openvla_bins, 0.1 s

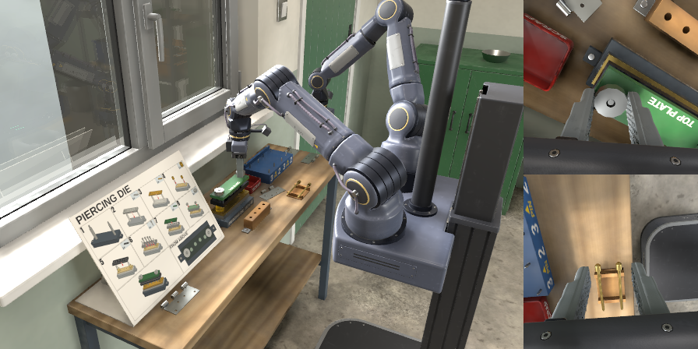R 195 -128 1735, -1 89 46, 89 22 -40, 40. L -72 -11 1607, -1 89 46, -2 46 -89, 31. Base. Camera 862, 1 -89 -46

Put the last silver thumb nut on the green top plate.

128 128 128 128 128 128 93 128 128 128 127 166 148 2 128 128 128
